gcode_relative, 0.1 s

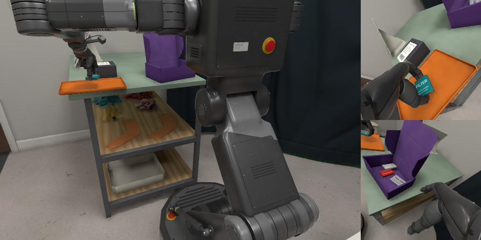R 555 -210 974, -14 15 -98, 76 65 0, 96, tips 15 -12 123, 24 104 125, 6 107 125, -10 40 66, -21 39 59. L 456 445 880, 0 0 -100, -96 29 0, 47, tips 15 -15 124, 23 -78 125, 6 -78 125, -10 -43 56, -22 -42 51. Base. Camera -611 444 1148, 83 -35 -44, -38 -93 2

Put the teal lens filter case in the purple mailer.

T2 G91 G1 X2.5 Y-21.3 Z6.5 A0.0 B0.1 C2.8 S32.8
